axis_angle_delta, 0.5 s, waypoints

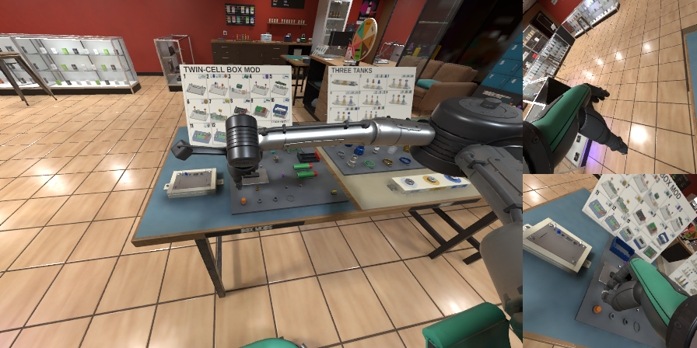R 491 -63 60, 3 -1 -100, 99 -16 3, 0, tips 15 35 124, 17 52 126, 7 44 68, -10 41 61, -22 40 55. L 477 359 298, 0 0 -100, -85 -53 0, 96, tips 15 12 123, 21 -106 124, 4 -106 125, -13 -107 122, -28 -104 102. Base. Head -15 33. Camera 147 -23 390, 72 -21 -66, -25 -97 4

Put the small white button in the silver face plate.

right position: 7.1 9.5 0.8; rotation: 0.21 -0.21 0.95 2.5; thumb: 0.1 0.6 -0.1; index: 0.0 -0.2 -0.1; middle: 0.0 0.0 0.0; ring: 0.0 0.0 0.0; little: 0.0 0.0 0.0
left position: 0.0 0.0 0.0
base: 0.0 0.0 0.0
